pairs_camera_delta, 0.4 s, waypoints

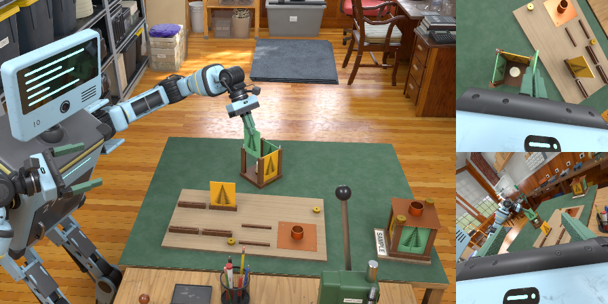R -348 31 1093, 82 -26 50, 52 72 -47, 110. L 87 -74 1590, 35 93 12, -77 36 -52, 2. Base. Camera 1028, -2 -84 -54

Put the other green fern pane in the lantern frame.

R: position x=+0 y=+0 z=+0 | L: position x=+4 y=+38 z=+22 rotation rx=+0.8 ry=-0.4 rz=+0.5 grip=-2 | base forward=+0 left=+0 turn_left=+0.0
